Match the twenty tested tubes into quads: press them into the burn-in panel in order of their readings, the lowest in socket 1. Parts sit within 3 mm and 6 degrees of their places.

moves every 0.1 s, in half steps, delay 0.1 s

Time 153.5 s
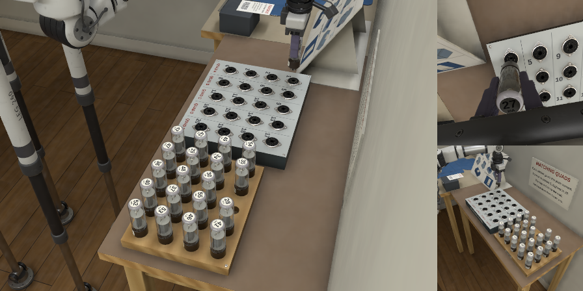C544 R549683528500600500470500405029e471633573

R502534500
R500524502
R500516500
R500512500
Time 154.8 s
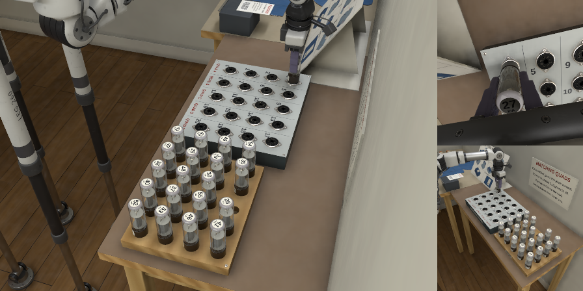C544 R550694528501600500470500405029e472638573

R500522500
R500510500
R498498500
R498494500
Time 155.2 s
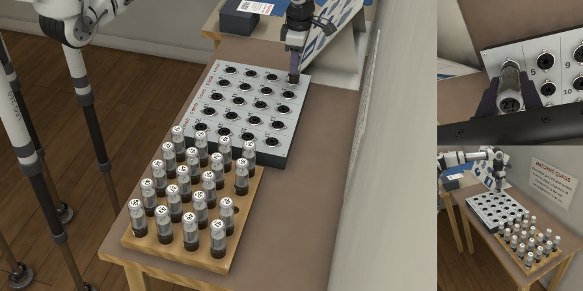C544 R550694528500600499470499405029e472638573

hold
hold
R500498500502500500513
R498500500
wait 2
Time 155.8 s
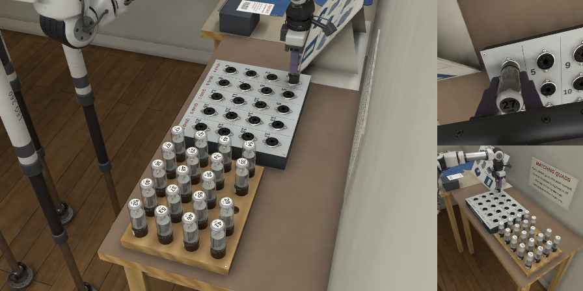C544 R550694528500600499470499405029e472638573

R500500500
hold
hold
hold
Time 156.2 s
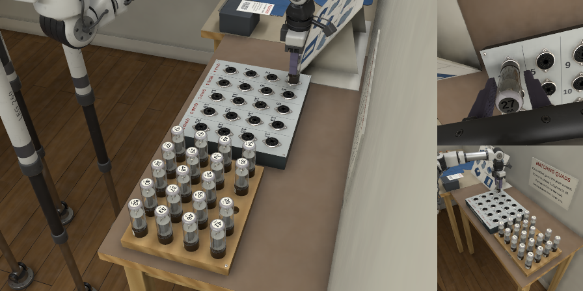C544 R550694528500600500470500405042e472638573

hold
R500478500
R500452500500498500500
R498416498
R497398491500496500500
R485400467500494500500
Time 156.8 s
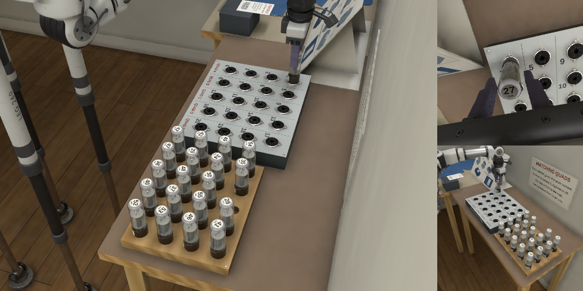C544 R550685528500600500471500404042e472633573

R472422436500490500500
R461456408498488500500
R457484395498488502500
R454504389498486502500
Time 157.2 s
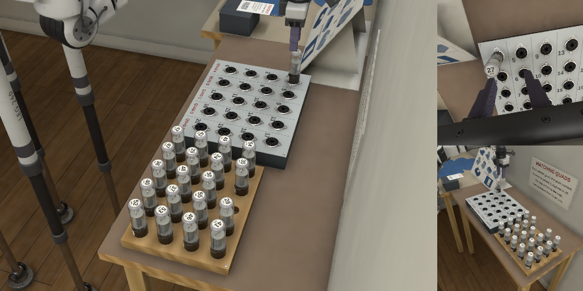C544 R545669517501600500477500403042e473624569

R454510389500486502500
R452512388500484500500
R452512388498484500500
R452512388498484500500
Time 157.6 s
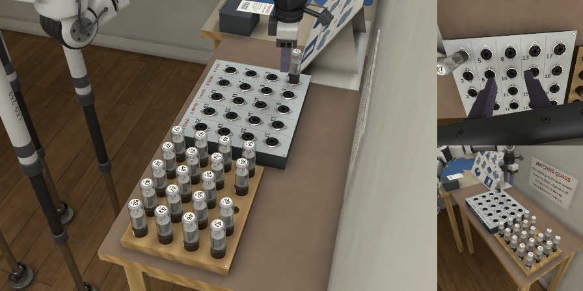C544 R537670495500600500486500401042e479623563

R452510388498484502500
R454510389498482502500
R454510389498482500500
R452512388500484500500
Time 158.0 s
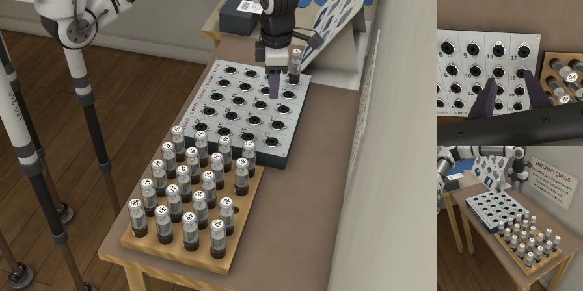C544 R528672472500600500498500400042e486622552

R452510388500484500500
R452510388498484502500
R454510391498484500500
R454512391498484500500
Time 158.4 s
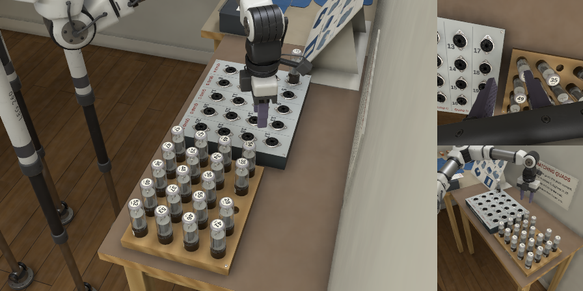C544 R519674450500600500510500400042e492620536

R454510389498486500500
R452510388498486500500
R454512389498488500500
R454514391498488500500
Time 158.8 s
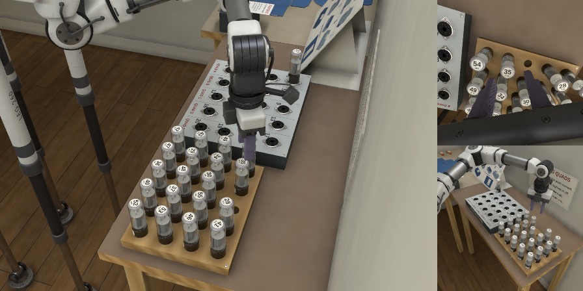C544 R510677428500600500520500402042e496620517

R457518395498490500500
R465524419500492500500
R477528447
R490522476
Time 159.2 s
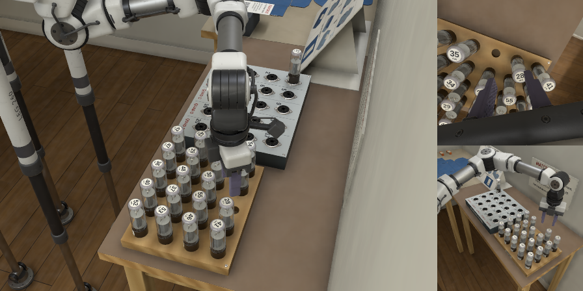C544 R502680407500600500527500404042e497621497

R497512491498500500500
hold
hold
hold
